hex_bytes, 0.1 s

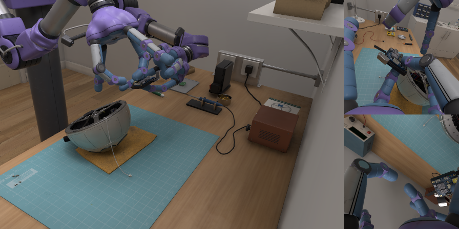R -80 287 641, 41 84 -35, 64 2 77, 25, tips 0 -24 163, 146 0 157, 0 20 164, -142 0 161. L -57 335 759, -61 19 -77, -51 -84 19, 4, tips 0 12 178, 116 0 177, -1 -11 179, -116 0 177. Camera 1336, 4 50 86, 100 -8 0

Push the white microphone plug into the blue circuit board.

7B47B790A82785D76CED1800800800800800800800800800800800800800800801800800800FFF800800800800800800800800800800800800
